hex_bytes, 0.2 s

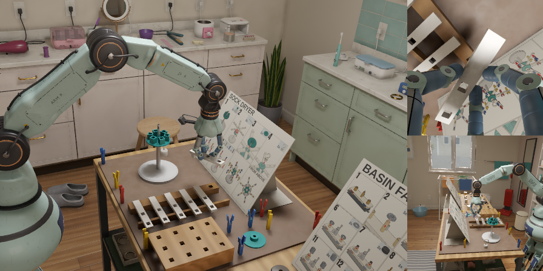R 50 748 1243, -2 100 6, 65 -3 76, 25, tips 0 -25 146, 15 10 146, -15 10 146. Base. Camera 910, 3 48 88, 100 -6 0

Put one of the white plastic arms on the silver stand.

9D783A6148317AE540EF4800800800800800800800800800800800800
